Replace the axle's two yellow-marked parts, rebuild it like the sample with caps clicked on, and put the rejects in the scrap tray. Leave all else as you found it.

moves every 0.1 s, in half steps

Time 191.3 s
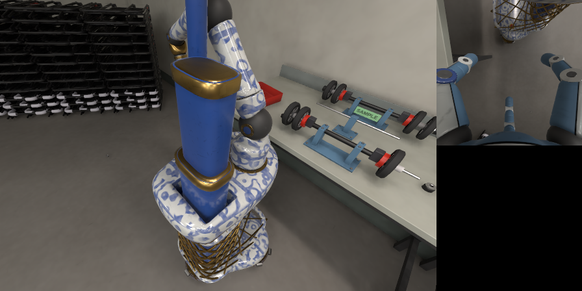C543 R470608459521595477404516475118t500433647i558533647m442533647e498520409

B499502500
B498504500
B498506500
B497508500
B496510500
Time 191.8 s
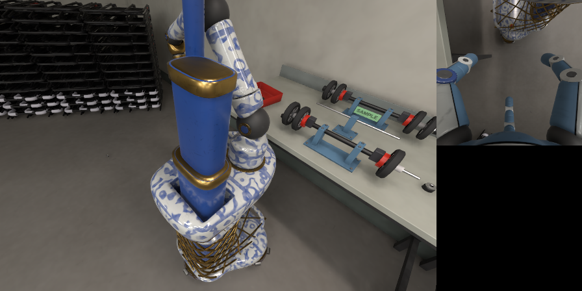C543 R468608460521595477404516475118t500433647i558533647m442533647e496520410

B496511500
B496512500
B495514500
B494516500
B493518500
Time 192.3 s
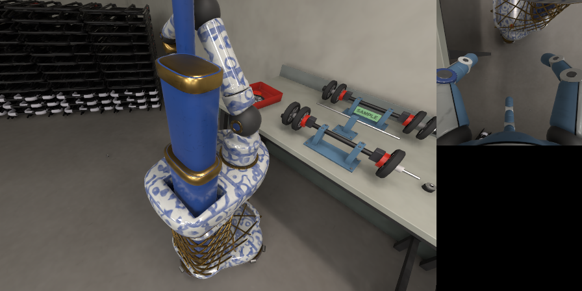C543 R462608463521595477404516475118t500433647i558533647m442533647e489520414

B492520500
B492521500
B492522500
B491523500
B490525500
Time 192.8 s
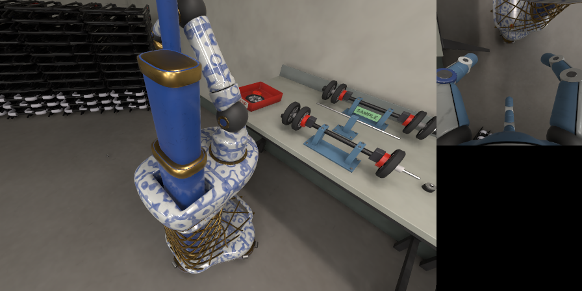C543 R450608469521595477404516475118t500433647i558533647m442533647e478520419

B490527500
B490528500
B489529500
B489530500
B488532500
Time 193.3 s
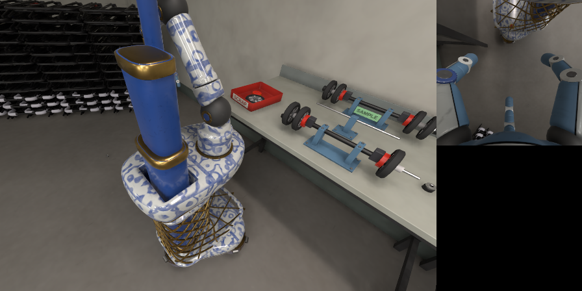C543 R435608477521595477404516475118t500433647i558533647m442533647e464520427

B488532501
B487534500
B487535500
B487535500
B486536500
